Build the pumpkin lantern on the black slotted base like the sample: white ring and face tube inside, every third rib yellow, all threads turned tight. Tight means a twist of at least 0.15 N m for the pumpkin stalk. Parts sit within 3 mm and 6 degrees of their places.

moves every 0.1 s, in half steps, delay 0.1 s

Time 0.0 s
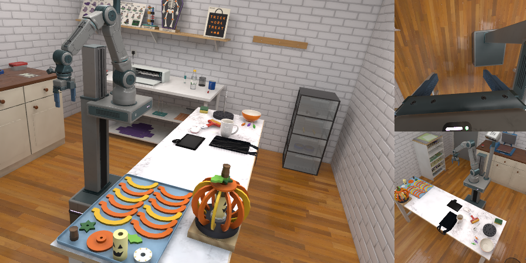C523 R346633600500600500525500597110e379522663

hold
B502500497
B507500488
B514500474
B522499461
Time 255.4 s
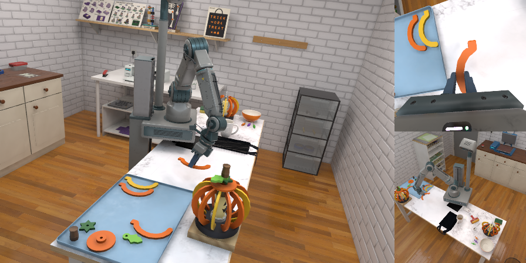C523 R514667534463593505541511591019e505543574

R552498596496504505500
R552498596496504505500
R552496596495504505500e539482540
R550496597495502505500e537484539
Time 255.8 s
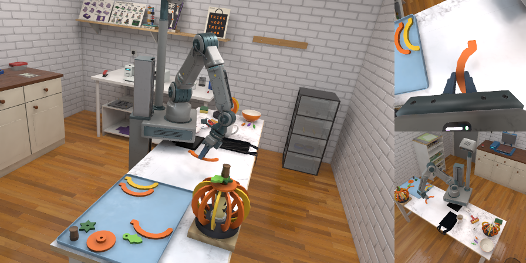C523 R525666555459591503542516589019e515538584

R550494597495502505500e538486542
R550492595495504505500e539488544
R550488595495504505500e537490546
R550486597495502505500e533490545
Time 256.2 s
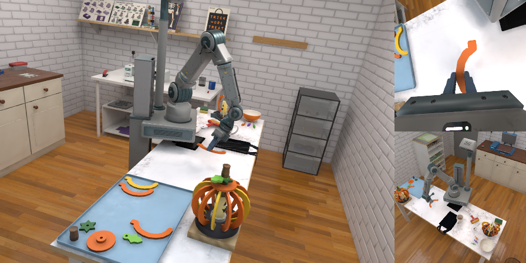C523 R536665576456590499543522587019e523534594

R548484597493502504500e531490546
R545484598493502502500
R543484599494502500500
R540482601494502500500
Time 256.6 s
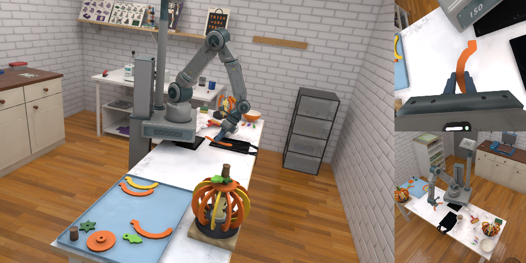C523 R545661597454588494544528585019e530532604

R536480602494502500500
R531482602492500500500
R527482603493500496500
R523482604491500493500e505492549
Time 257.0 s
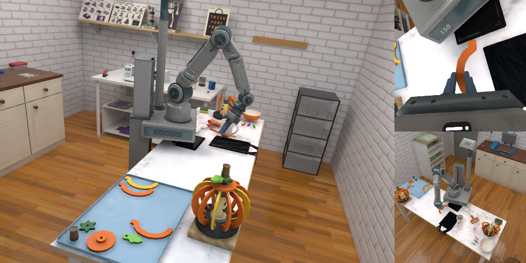C523 R553657619454588489544534583019e534530616

R516482604491500493500e503492549
R512484605490500491500e502492552
R508484606491498487500
R501486606492498485500
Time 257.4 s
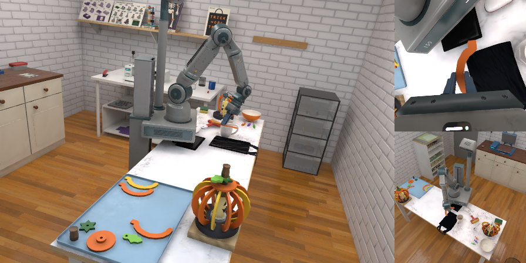C523 R556654642460590482546537581019e535528628

R497488607492498483500
R497488607493498481500
R492490608493498481500
R489492607493498479500
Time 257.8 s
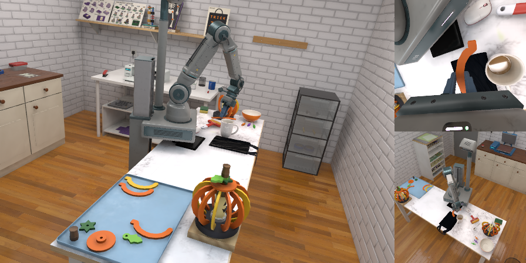C523 R555651665472593475550536579019e533526640

R491494606492498477500
R491494606492498475500e502508559
R490498607492498475500
R493502606493498473500
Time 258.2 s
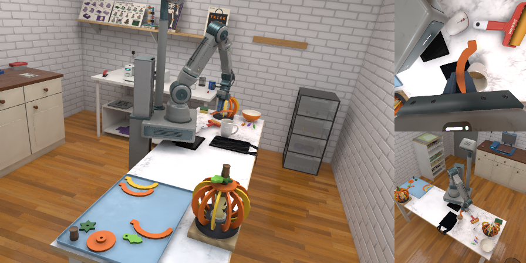C523 R552650688489595469554531578019e532527653

R494504609494498471500
R494502609494498469500
R495502607494496469500
R495502607495496467500
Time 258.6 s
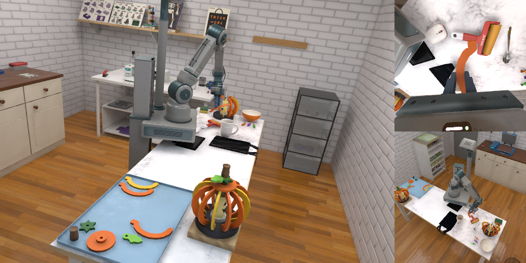C523 R551650712510593464559523577019e532531670

R495502607493498467500e490542588
R495500607493498467500
R495500607491496466500
R493502606491496464500
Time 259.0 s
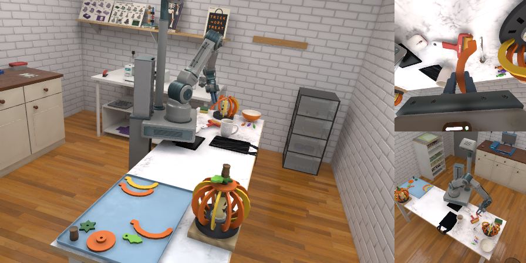C523 R550651735533585460562513578019e530540690

R495508607494498463500
R498516601495498465500
R503526586498498470500
R509534565499500475500e479574559
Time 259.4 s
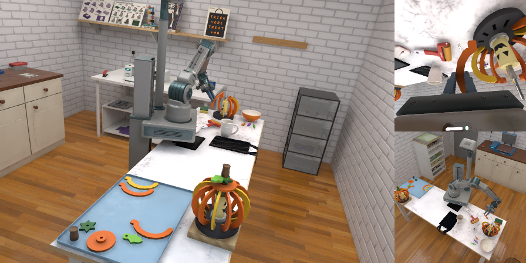C523 R549653758554572457562501578019e521555711

R519534536500500485500
R523532515
R516518502
R504506499500500500500
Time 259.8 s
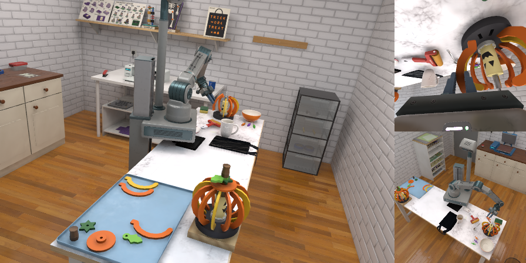C523 R552660765560567456562495578019e519568720

hold
hold
hold
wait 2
R508502494494500492500
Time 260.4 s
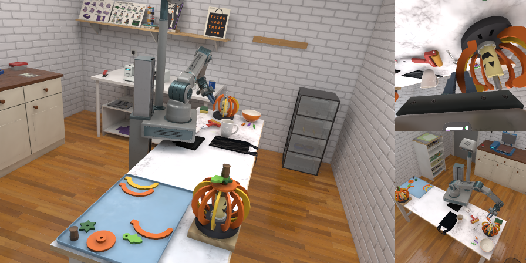C523 R552660765560567456562495578019e519568720

R516506488486500482500
R516506488482500476500
R513504489482500476500
R514504487482500476500
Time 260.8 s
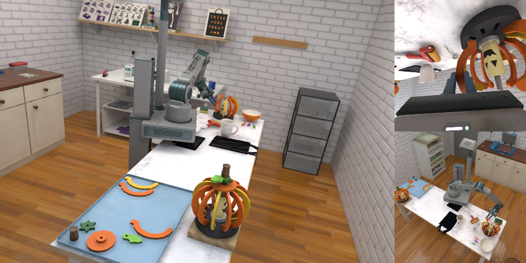C523 R555662763568554450562495579019e516573723

R516504488484500477500
R513504491486500482500
R511504491489500487500
R506502493494500492500
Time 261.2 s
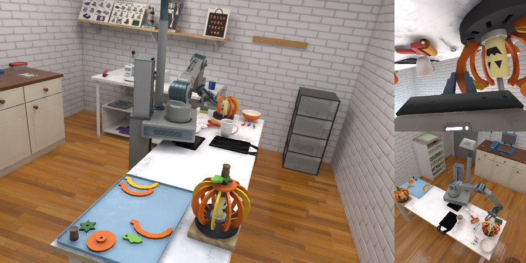C523 R558663761575537445561494579019e513581727

hold
hold
R500500500
R500504500
R500508500
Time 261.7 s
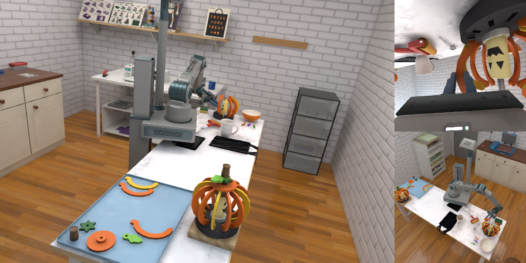C523 R559663760576534445561494579019e512582728

R501508498
R501508498
R500510500
R500510500
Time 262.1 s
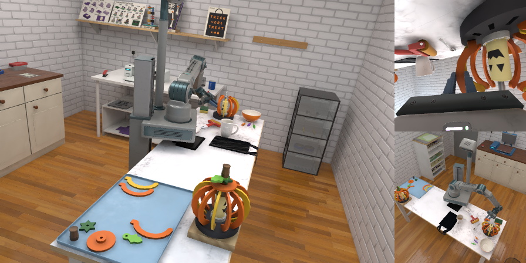C523 R559664760576534445561494579019e512584728

R500510500
R500508500
R500508500
R500508500
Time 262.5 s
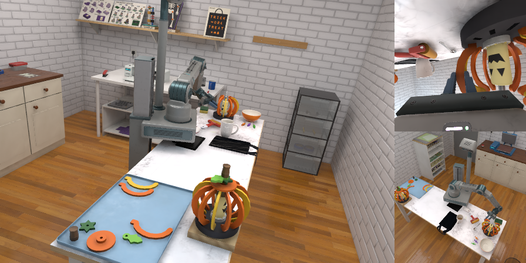C523 R559667760576534445561494579019e512585729

R500510500
R500510500
R499510498
R499506498
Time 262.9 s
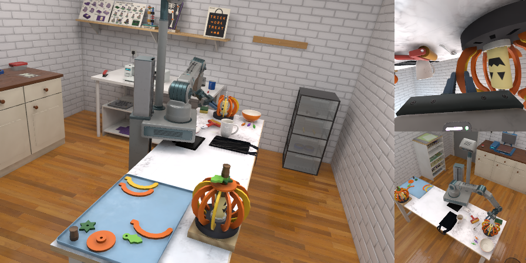C523 R559669760576534445561494579019e512587729

hold
R500500500500500500500
R500500500499500502500
hold
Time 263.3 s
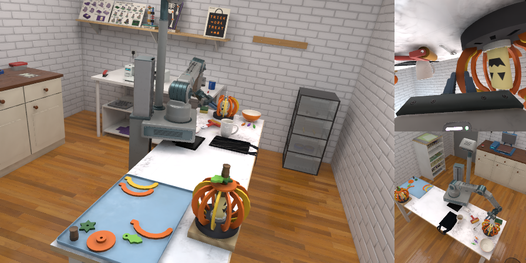C523 R558669760576533445560494579019e512587730

hold
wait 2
R500500500500500500514
hold
hold
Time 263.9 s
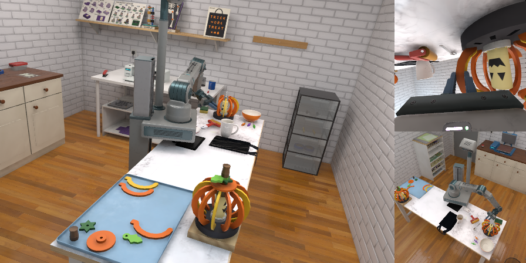C523 R559669760576534445561494579032e512587730

R501500498
hold
R487494503
R467488507
R450478494499500502500
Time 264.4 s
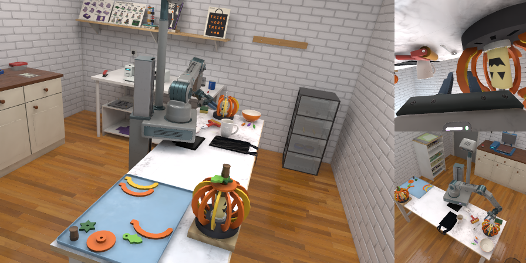C523 R557668761576534445561494579033e511587730

R443468467499500504500
R451462436500502506500
R464460413500502508500
R489464399499502512500e522408450
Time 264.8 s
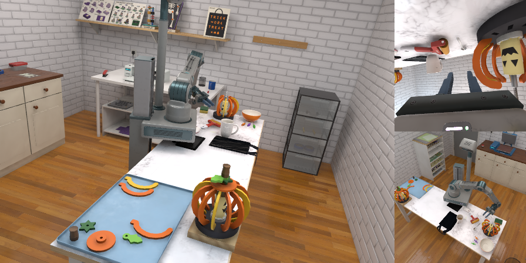C523 R546661752575536444561496579033e507576727

R513470394500502515500
R534474395501504519500
R543478398500504523500
R551482400501504525500
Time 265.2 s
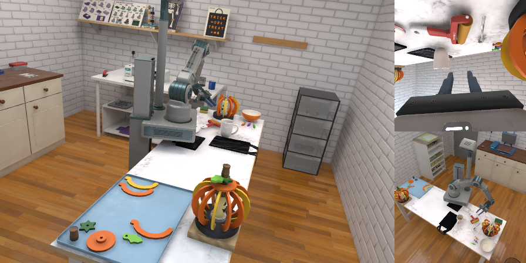C523 R549655730569545444562504579033e513557715

R555482401501502525500
R554484403502502523500
R552486403502504523500e537448419
R550486402504504524500
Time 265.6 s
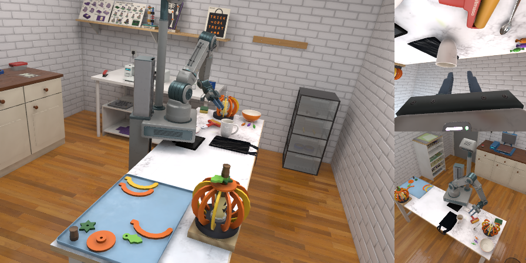C523 R561651709559557443561514578033e521543699

R550488402504502524500
R545490400504502524500
R539492397504502524500
R534494393506502523500
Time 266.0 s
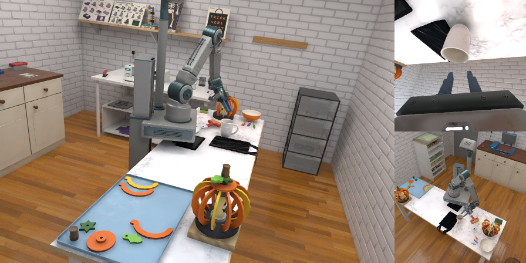C523 R571649687546569444559523577033e527533681

R530496392506502523500
R524500393506502523500
R518502391506502523500
R513502389506502523500
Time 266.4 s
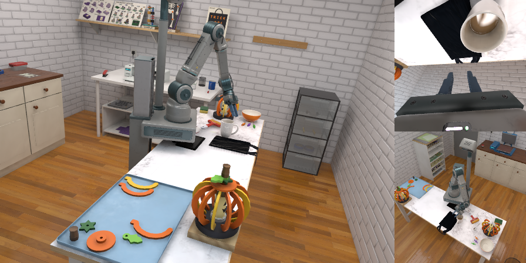C523 R578649664533578447555529578033e527527665

R506502390508502523500
R498506389508502523500
R492506388508504523500
R485508390508502523500
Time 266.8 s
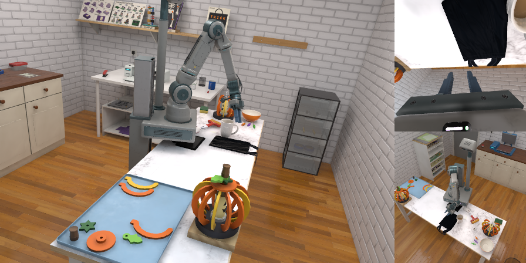C523 R579650640518585451551534579033e526524652

R479508390509502521500
R470510392509502521500
R466510393511502522500
R461512395511502522500
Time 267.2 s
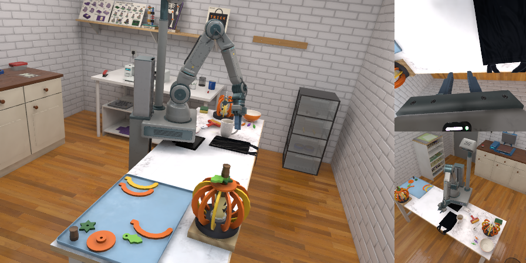C523 R574652616503590457547537580033e526523641

R454512398511502522500e504504441
R447512400511500522500
R445512401513502520500
R439512406513502520500
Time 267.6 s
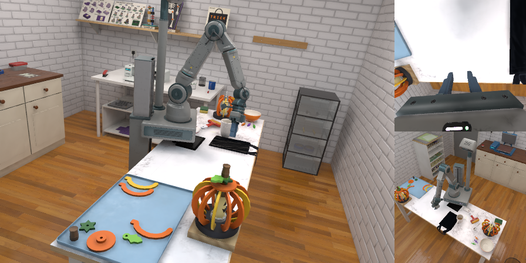C523 R564654594488593465542537583033e527524629

R434514411513502520500
R429514413513502520500
R426514415513502520500
R421514418513500520500
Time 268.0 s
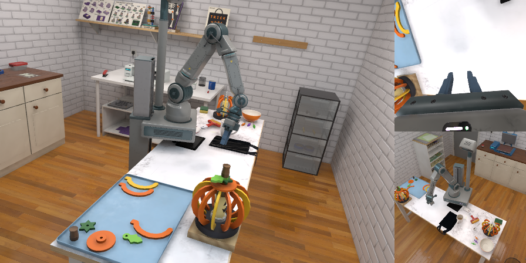C523 R549658575473593475539534586033e528527616

R418514423514500518500
R415514426515502519500
R414514428515502519500
R411516431515502519500e485530434
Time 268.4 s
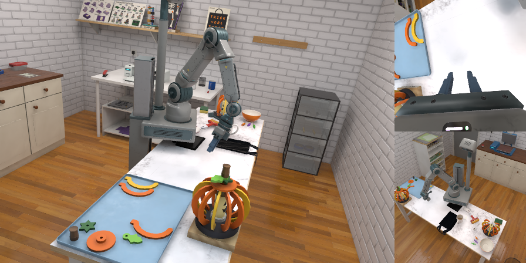C523 R532661558460590486535529589033e527531603

R409514433515502519500
R409514433516502517500
R410514435516502517500
R410516437516502517500
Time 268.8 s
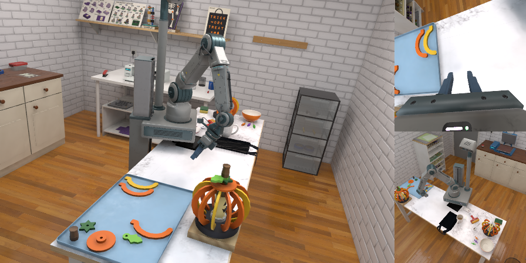C523 R512664543448585498533522592033e523538589

R408516437516502517500
R408516437517502515500
R407516439517502515500
R409516439518502516500
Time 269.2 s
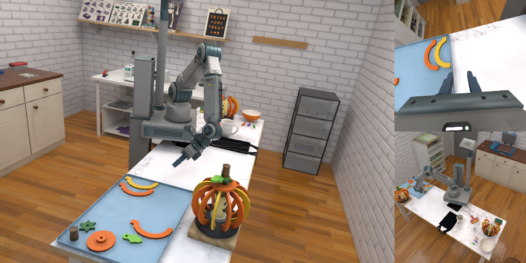C523 R492668529438578509532514594033e519548575

R409516439519502514500e464562438
R409518439517500513500e460564443
R407522439514500510500
R411526440510500509500
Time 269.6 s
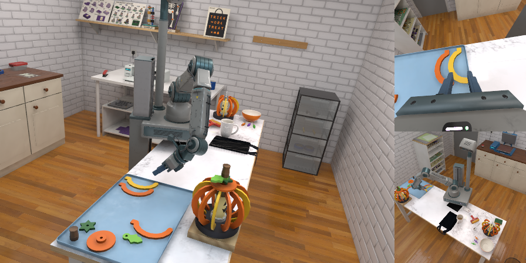C523 R473672515431569520532504595033e512561562

R411528440509500507500
R422530445507500506500
R436534453
R461536470
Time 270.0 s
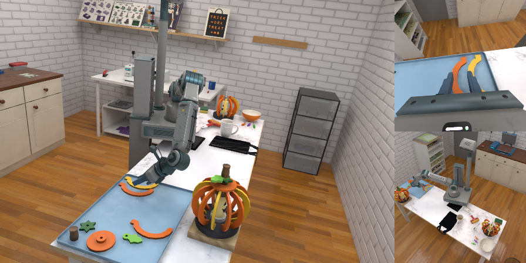C523 R455678503428564525533500594033e503577552

R483536487
R495526496
R500512500500500500500
hold
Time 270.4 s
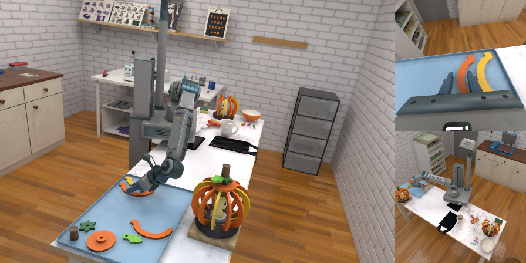C523 R451685500428564525533500594033e500585549

hold
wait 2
R500502500
R500506500
R500510500500502500500
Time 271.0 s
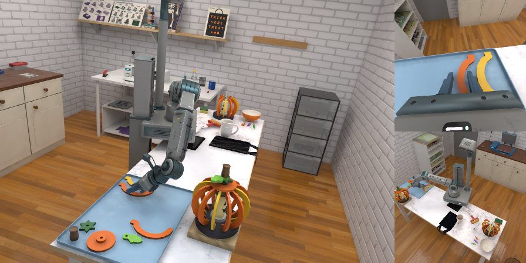C523 R451685500428564525533500594033e500586548

R500512500
R500512500500502500500
R502510501
R500510500
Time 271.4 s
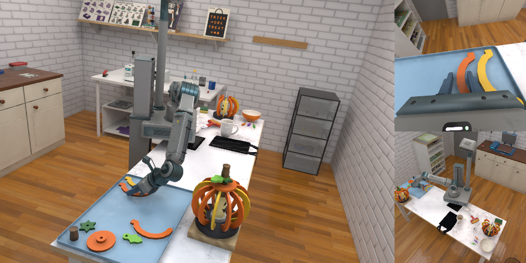C523 R451688500428564526534500594033e500588548

R500510500
R500510500
R500500500
hold
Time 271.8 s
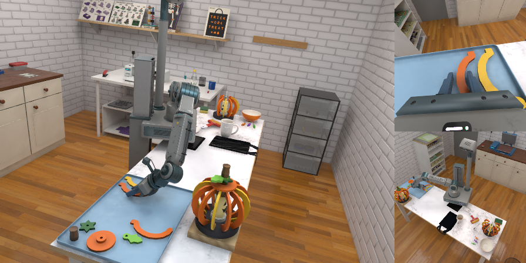C523 R451689500428564526534500594033e500590547

hold
hold
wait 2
R501500502500500500467
hold
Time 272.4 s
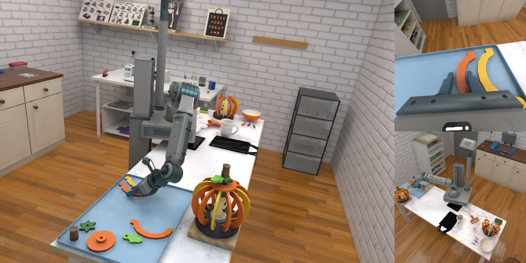C523 R451689500428564526534500594033e500589547

R500500500
hold
hold
hold
R500478500
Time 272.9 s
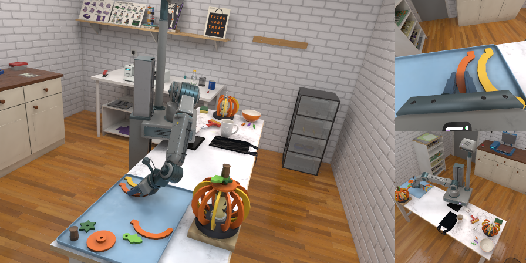C523 R451689500428564526534500594019e500589548

R503456503
R520448518
R540454536498500501500
R560456552493500502500
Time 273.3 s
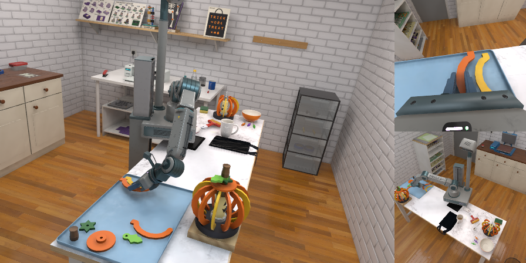C523 R452681502428564526534500594019e501582550

R573458564491502502500
R578460570489502501500
R578466570485502502500
R580470570481502501500
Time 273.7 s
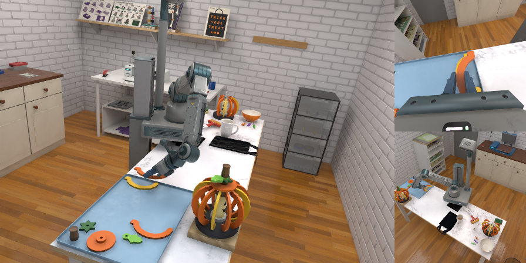C523 R467672515427565522534507594019e512567559

R582472571479500502500
R582476571479500502500e547446563
R582478571477502500500
R582482571478502498500
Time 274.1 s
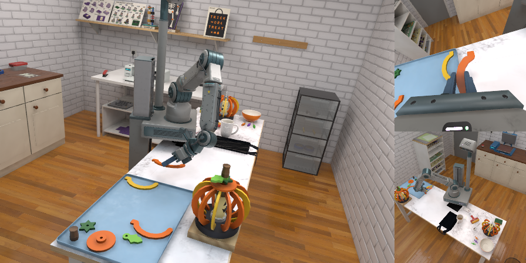C523 R484666530426567511534522591019e524553572

R581484573478502498500
R581486573476502495500
R581488575477500493500
R580490577479500494500
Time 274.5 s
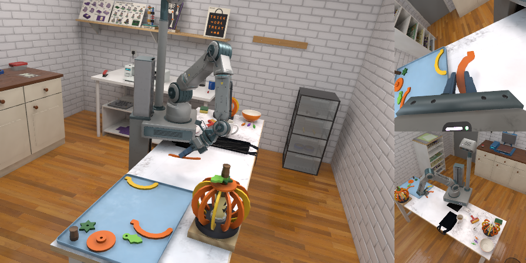C523 R502662546428569500536538586019e532544587

R578490578479502494500
R575490581477502492500
R572490585477502492500
R567492587480500490500
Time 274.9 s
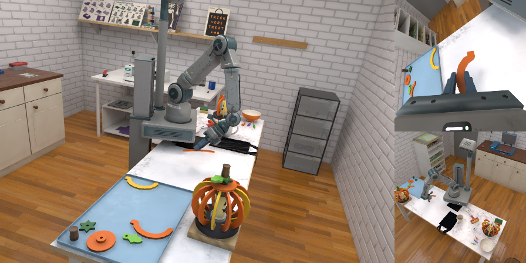C523 R519660563432572488538550578019e539538603

R562492588480500490500
R557490593480502488500e502480565
R553490598480502488500e497480562
R547490598481502486500
